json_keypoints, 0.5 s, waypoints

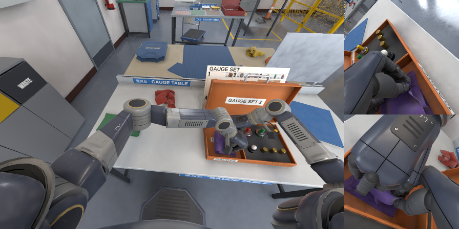R 445 -269 38, 0 0 -100, 7 100 0, 0, tips 15 37 125, 25 50 126, 8 53 126, -10 43 56, -22 42 51. L 359 -263 39, 0 0 -100, 8 100 0, 0, tips 13 -40 126, 24 -50 126, 5 -51 127, -10 -43 56, -22 -42 51. Base. Head 5 52. Camera 109 4 607, 61 6 -79, 9 -100 0
{"right": {"points": [444.4, -269.4, 158.4, 444.0, -279.0, 38.4, 445.4, -259.1, 38.4], "thumb": [14.8, 36.7, 125.4], "index": [25.4, 49.8, 125.6], "middle": [8.1, 52.9, 126.4], "ring": [-10.4, 43.3, 55.7], "little": [-22.0, 41.8, 50.9]}, "left": {"points": [359.0, -263.1, 159.3, 360.1, -253.1, 39.3, 358.6, -273.1, 39.3], "thumb": [13.5, -39.5, 125.6], "index": [23.6, -50.3, 125.7], "middle": [4.7, -51.5, 127.4], "ring": [-10.1, -42.8, 55.6], "little": [-21.9, -41.6, 50.7]}, "base": [0.0, 0.0, 0.000], "head": [0.088, 0.908]}

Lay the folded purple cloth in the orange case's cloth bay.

{"right": {"points": [447.2, -250.8, 181.6, 446.7, -260.6, 61.6, 448.1, -240.5, 61.6], "thumb": [16.6, 58.8, 117.6], "index": [20.9, 38.8, 121.6], "middle": [5.8, 42.1, 120.8], "ring": [-10.6, 43.7, 55.4], "little": [-21.3, 41.0, 51.2]}, "left": {"points": [361.8, -243.9, 182.2, 362.9, -233.7, 62.2, 361.3, -254.0, 62.2], "thumb": [17.3, -62.2, 116.8], "index": [21.3, -41.5, 121.8], "middle": [4.7, -38.8, 120.1], "ring": [-10.7, -42.4, 55.9], "little": [-21.2, -40.8, 51.4]}, "base": [-0.4, 0.7, 0.000]}
